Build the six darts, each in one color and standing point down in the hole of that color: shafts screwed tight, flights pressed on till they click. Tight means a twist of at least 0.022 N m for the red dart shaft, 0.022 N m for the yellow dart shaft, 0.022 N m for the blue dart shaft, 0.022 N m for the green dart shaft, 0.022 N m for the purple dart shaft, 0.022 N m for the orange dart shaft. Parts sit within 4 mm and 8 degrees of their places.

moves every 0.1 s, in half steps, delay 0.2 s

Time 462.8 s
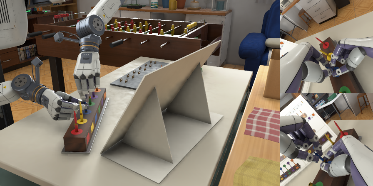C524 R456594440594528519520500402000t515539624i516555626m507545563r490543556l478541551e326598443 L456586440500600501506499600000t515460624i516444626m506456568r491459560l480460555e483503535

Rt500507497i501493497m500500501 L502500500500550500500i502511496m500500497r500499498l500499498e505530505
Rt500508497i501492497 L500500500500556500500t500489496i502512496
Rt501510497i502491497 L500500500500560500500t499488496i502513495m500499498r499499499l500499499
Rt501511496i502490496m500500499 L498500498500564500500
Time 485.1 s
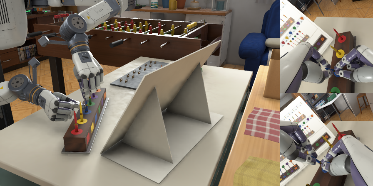C524 R454594439594528519520500402000t512540624i517548625m507543567r490541560l478540554e324599442 L457585441500600500447500585000t515463625i516445627m507457574r490460566l479461560e484517533

Lm500500497l501499497
L502500500500522500500i502512496m500500497r500500497l501499497
L502500500500560500500t501488496m500500497r500500497
L504500501500568500500t501492497i501508497m500500497l500500498e499470535
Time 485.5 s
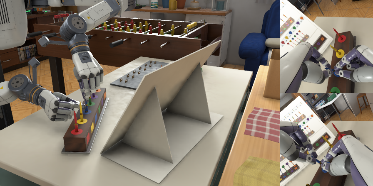C524 R454594439594528519520500402000t512540624i517548625m507543567r490541560l478540554e324599442 L457586441500600500447500585000t515461624i517445626m507456571r490460563l479461557e484517533

Rt504503500i500502501m500500501r500500501l500500501e504498499 L504500501498540500500t501491497i502510496m500500497r500500497l500500498
Rt504510497i501492497m500500502 Lt500489497i502511496m500500497l500500498
Rm500500501 L502500500t500489496m500500497r500499497l500499498
Rt504510497 Lm500500497l500499498
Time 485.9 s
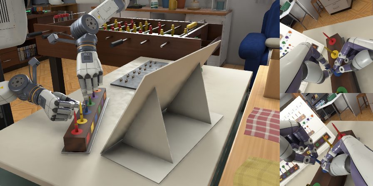C524 R454594439594528519520500402000t511540624i517549625m507543567r490541560l478540554e324598442 L457586441500600500480500598000t516461624i516445626m507456568r491460560l479460554e484513538

Lt500494498i501506498m500500499r500500499l500500499
Rr500500499 Lt500501500i501500500m500500502r500501501l500501501
Rm500500499 Lt500503500i500498500m500500502
Lt500504500i500496500
